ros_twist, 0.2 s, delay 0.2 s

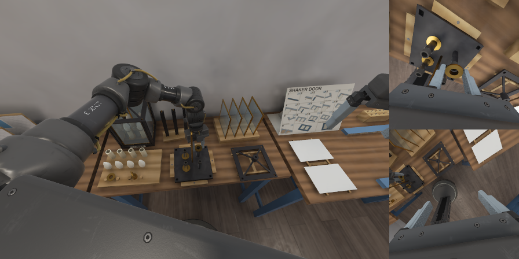R 428 -309 506, 0 0 -100, 0 -100 0, 110. L 512 98 116, -19 -14 -97, 59 -81 0, 40. Base. Head 14 52. Camera 123 18 773, 60 15 -79, 25 -97 0

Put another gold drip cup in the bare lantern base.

right_twist: {linear: {x: 0.000, y: 0.000, z: 0.000}, angular: {x: 0.00, y: 0.00, z: 0.00}}
right_gripper: {position: 0.110}
left_twist: {linear: {x: 0.001, y: 0.000, z: -0.002}, angular: {x: 0.00, y: 0.00, z: 0.00}}
left_gripper: {position: 0.037}
cmd_vel: {linear: {x: 0.000, y: 0.000}, angular: {z: 0.00}}
head: {pan: 0.00, tilt: 0.00}
